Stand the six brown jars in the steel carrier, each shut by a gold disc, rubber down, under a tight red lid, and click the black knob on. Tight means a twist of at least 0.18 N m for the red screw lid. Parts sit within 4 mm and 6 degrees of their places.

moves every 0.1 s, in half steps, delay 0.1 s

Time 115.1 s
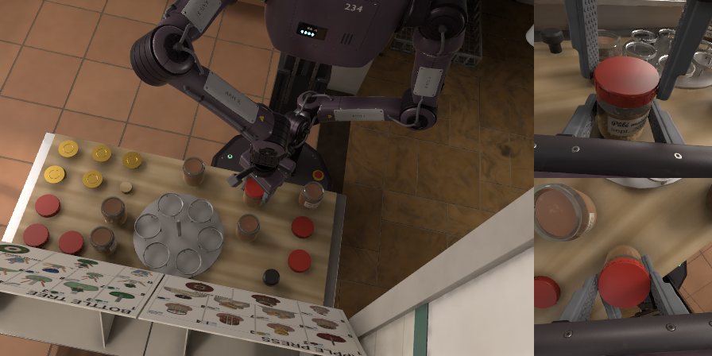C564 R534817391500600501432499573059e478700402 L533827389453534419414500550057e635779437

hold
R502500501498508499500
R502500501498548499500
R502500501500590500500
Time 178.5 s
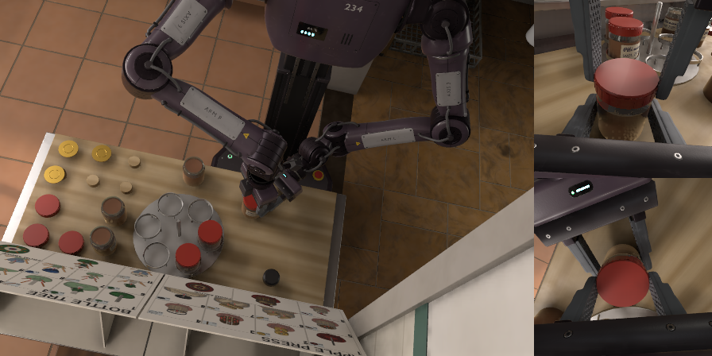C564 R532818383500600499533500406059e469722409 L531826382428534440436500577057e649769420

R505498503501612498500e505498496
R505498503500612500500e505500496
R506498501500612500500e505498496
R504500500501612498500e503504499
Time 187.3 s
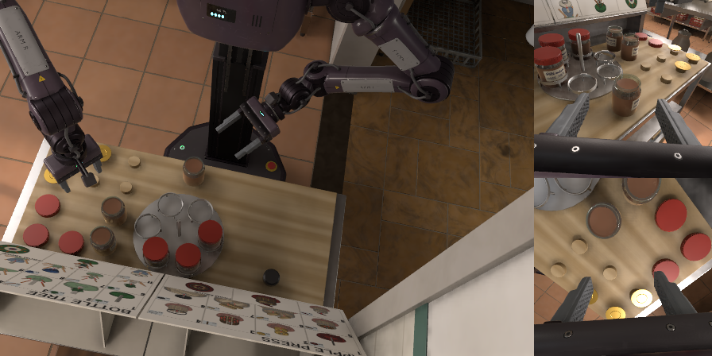C564 R426797383500600500423500436073e393699441 L510806416423534446443500582079e628748437

B501475500
B500485500
hold
hold
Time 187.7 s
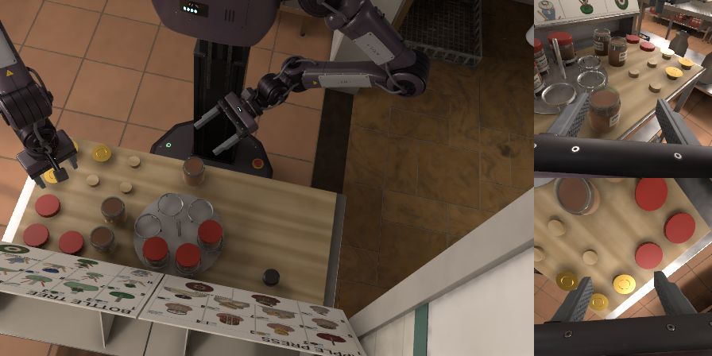C564 R415797384500600500424500436073e382699442 L498806418423534446442500582079e617748439

hold
hold
hold
R515524537500520500496 L497514493500496500493
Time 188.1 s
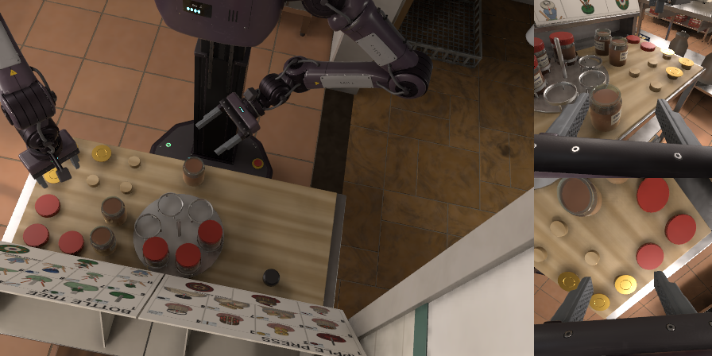C564 R416797384500600500424500435073e382699443 L500806418423534446442499582079e617748439

R534548570500540500500 L501528484500492500500
R541560582500546500500 L503534483500490500500
R540562579500546500500 L503536483500492500500
R540566576500548500500e496530507 L504534482500494500500
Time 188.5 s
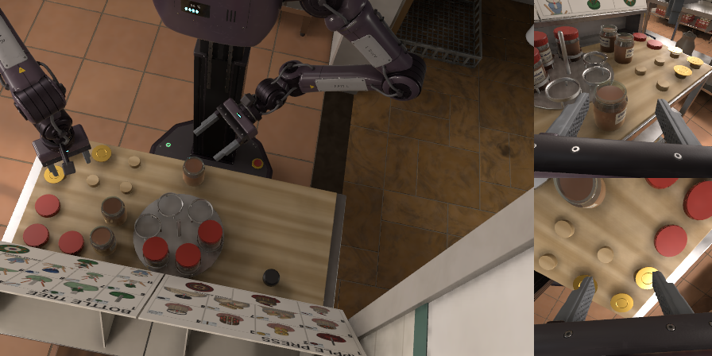C564 R421806396500600500411500455069e379704446 L499811415426534442439499579079e614752440

R539566574500548500500 L502530482500496500500
R537562573500544500500 L501518491
R533554568498540499500 L501506498
R521530541498524499500
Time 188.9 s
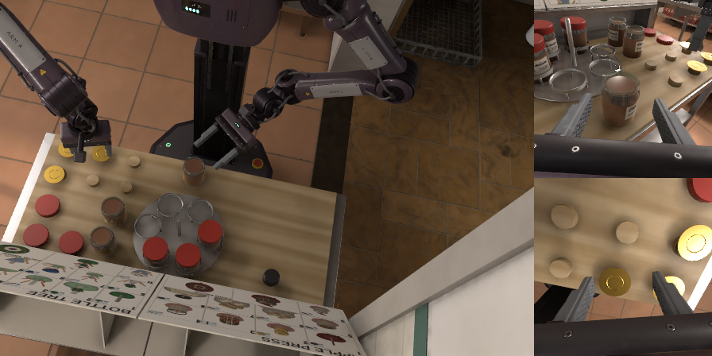C564 R429820412500600501401500489069e378711448 L500817411427534440436499577072e612755439

R508508517500508500500
hold
hold
hold
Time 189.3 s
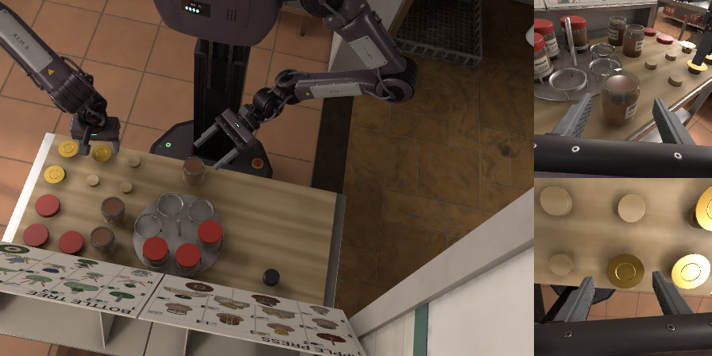C564 R432824417500600500400500500069e378714448 L500817412428534440436499577072e612755439

hold
hold
L502500504
L502500504
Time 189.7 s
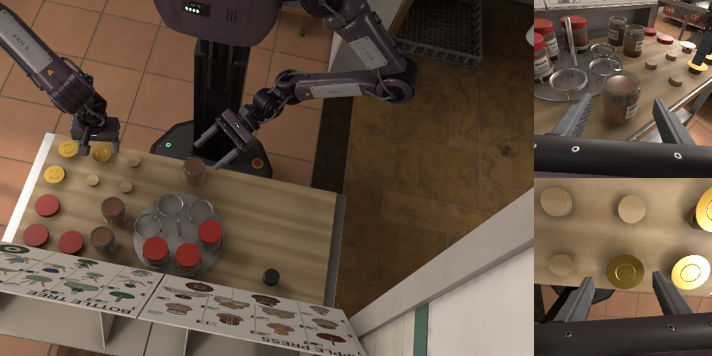C564 R432824417500600500400500500069e378714448 L500817411428534440436499577072e612755439

hold
hold
R500510500 L486516489
R497520501 L473534476
R496524500 L469536471
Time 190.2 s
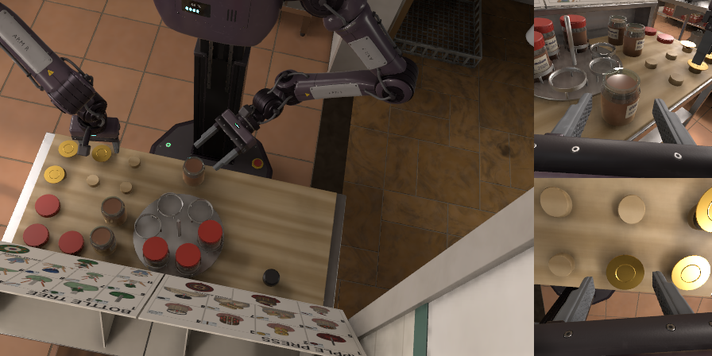C564 R432825417500600500400500500069e379714448 L499819411427534440436499577072e611756439

R498520499 L471530475
R502516501 L477520484
R501512503 L486512489
R501506503 L493506496
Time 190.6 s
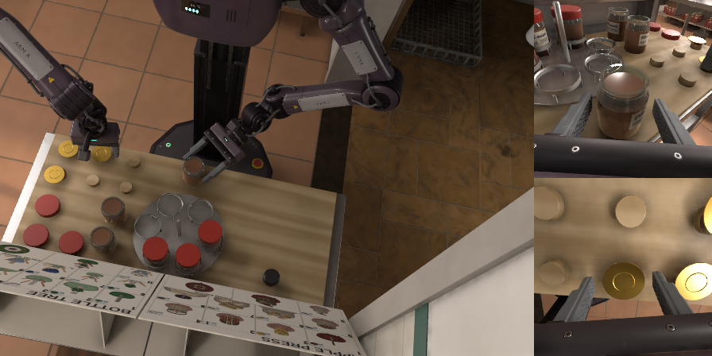C564 R431830416500600500400500500069e379716447 L492825405427534440436499577072e604761437

hold
hold
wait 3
R502498501
L502498501498498499500
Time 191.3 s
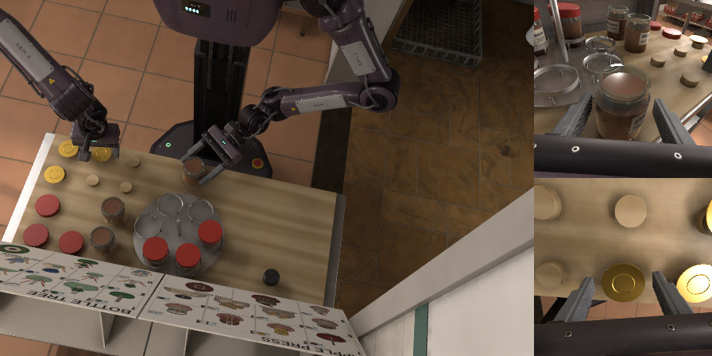C564 R431831417500600500400500500069e379717447 L491826404428534440436499577072e603762437

hold
R502498501 L501500503500500500500
hold
R502498501500500500468 L502500501500500500472
hold
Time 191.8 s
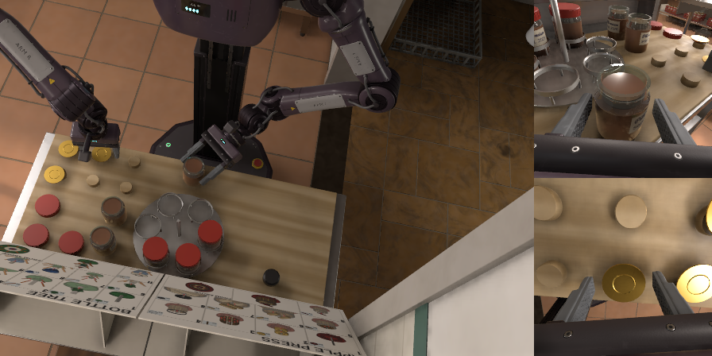C564 R431831416500600500400500500069e379717447 L491826404428534439436500576072e603762437

hold
hold
L501498503
hold
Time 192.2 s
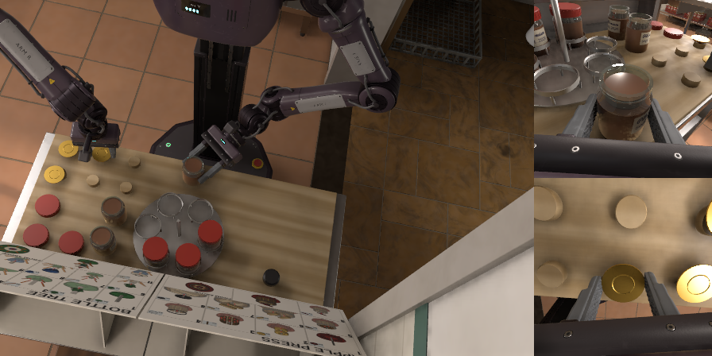C564 R431831416500600500400500500050e379717447 L491826404428534439435500576056e603762437

R503496502
R516478501500498500500e502488489
R533458497500494500500e508484479
R557454491500490500500e522488457
R579462486500488500500e538496434
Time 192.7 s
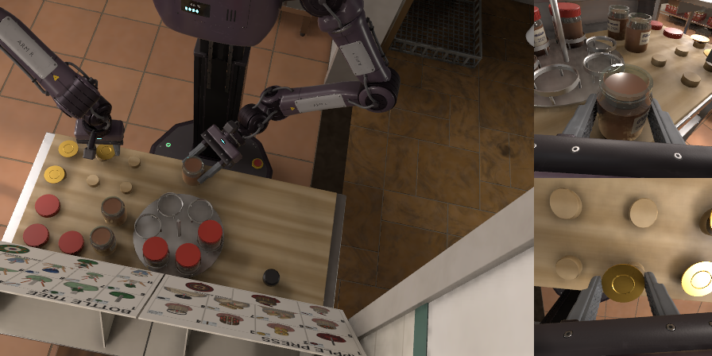C564 R436825416500600500400500497050e380715445 L491826404428534439436500576056e603762437

R588466484500486500500e551498426
R589470485500486500500e558498425
R589472485500486500500
R591474486500484500500
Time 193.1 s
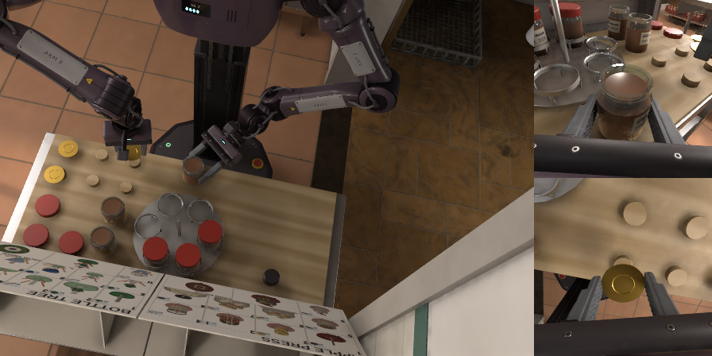C564 R455818412500600500401500487050e390714430 L491826404428534439436500576056e603762437

R592476484500484500500
R592478484500486500500
R592482484500486500500e582500447
R589484485500486500500e582498455
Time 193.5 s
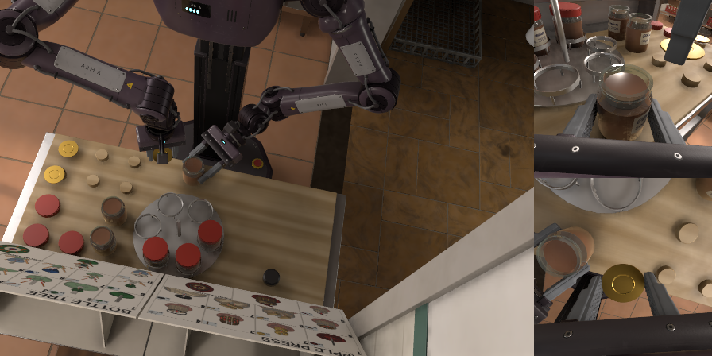C564 R475813408500600500403500475050e406715416 L491826404428534439435500576056e603762437

R584490486498486499500e579500464
R575496490498488499500
R544498494
R514498500
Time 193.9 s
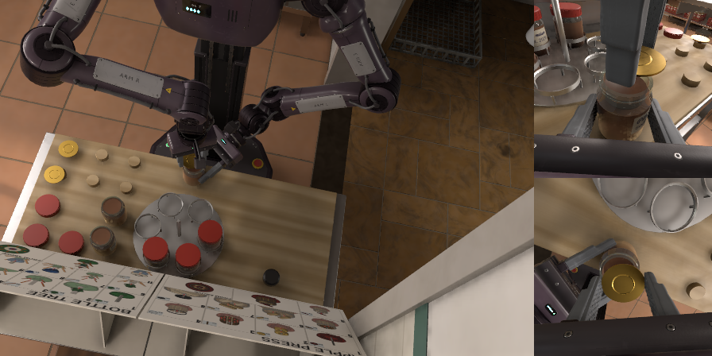C564 R493811405500600500406500466050e424715408 L492826404428534439436500576056e603762437

hold
hold
hold
R499500502
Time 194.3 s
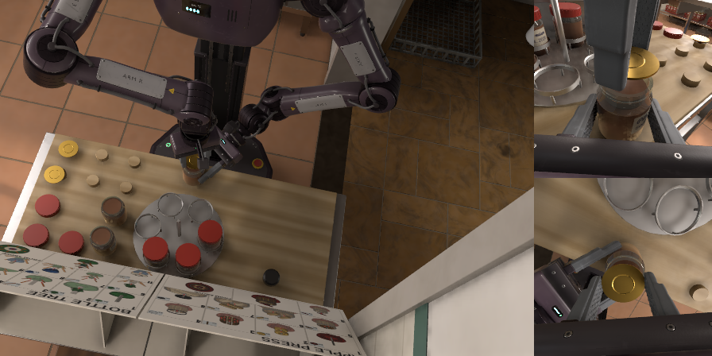C564 R493811405500600500406500466050e425715408 L491826404428534439436500576056e603762437

R496500502
hold
hold
hold
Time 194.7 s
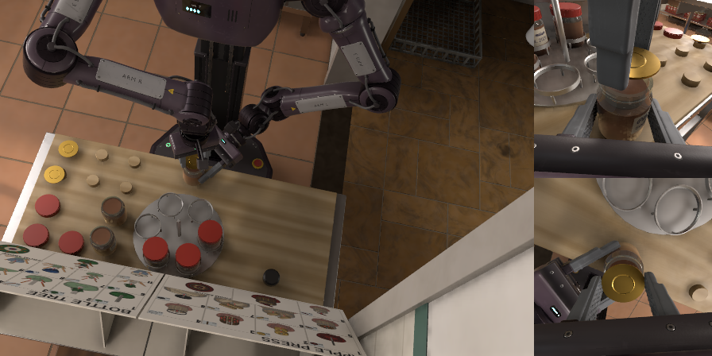C564 R493812405500600500406500466050e425715408 L492826404428534439436500576056e603762437

R499510502
R499522502
R499522502
R499514502
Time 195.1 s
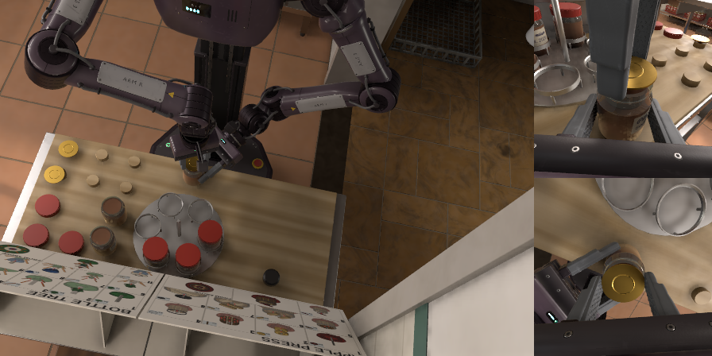C564 R493815405500600500406500466050e425717408 L492826404428534439436500576056e603762437

R498506503
hold
hold
R498504503500498500525
hold
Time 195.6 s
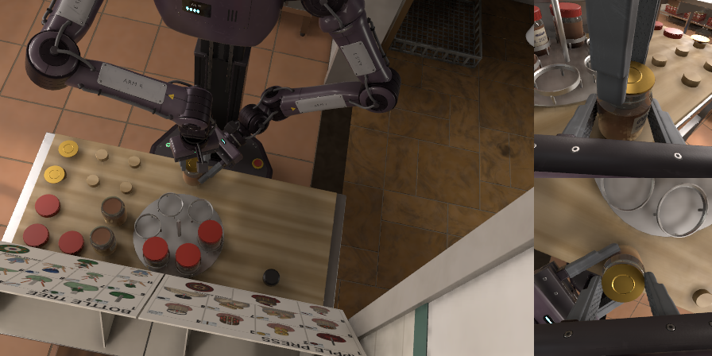C564 R493815405500600500406500466050e425718408 L492826404428534439436500576056e603762437

hold
hold
hold
hold
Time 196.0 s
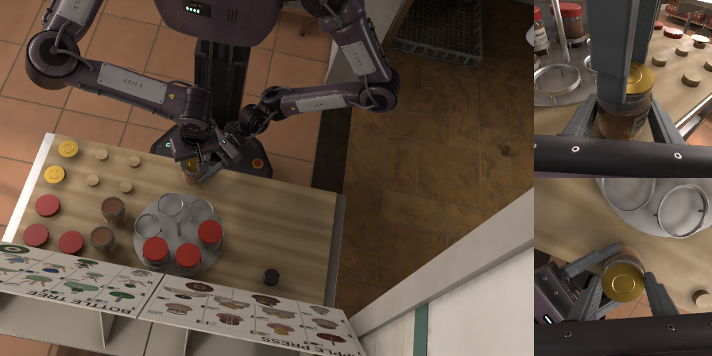C564 R493815405500600500406500466054e425718408 L491826404428534439435500576056e603762437

hold
hold
R493482500500502500500
R481454493500506500500
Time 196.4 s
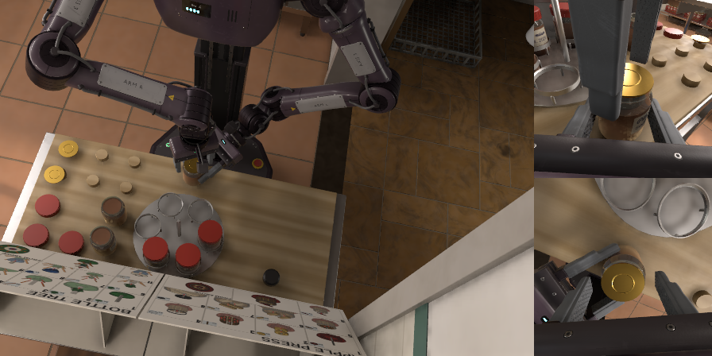C564 R493816405500600500406500466075e426718408 L491826404428534439436500576056e603762437

R457442485500508500500
R431448478500512500500e434460523
R411462473500514500500e422466534
R403474470500516500500e420472542
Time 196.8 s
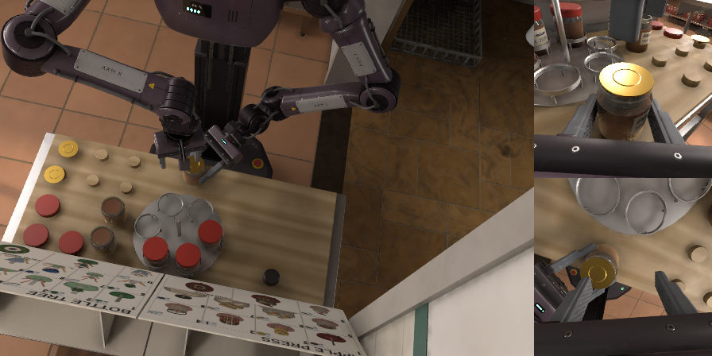C564 R482805401500600500404500473075e416711411 L492826404428534439435500576056e603762437

R400484471500516500500
R401492469500514500500
R403498466502514501500
R404504464502516501500
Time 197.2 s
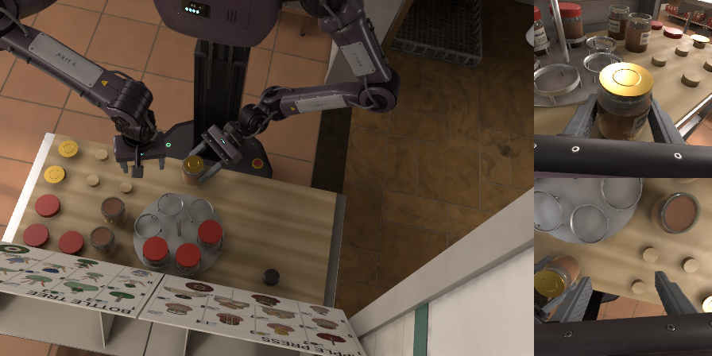C564 R460802393501600500401501484075e399707421 L491826404428534439436500576056e603762437

R407510461499516502500e464496534
R409514457499514502500e474498526
R414520453500514500500e485502517
R417528451500516500500
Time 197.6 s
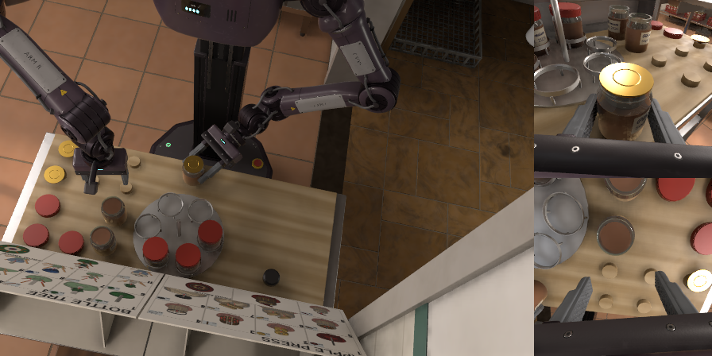C564 R440805383500600501400500496075e391706429 L491826404428534439436500576056e603762437

R424536444499516502500
R434544440499516502500
R448548435498514499500
R466552434497514501500
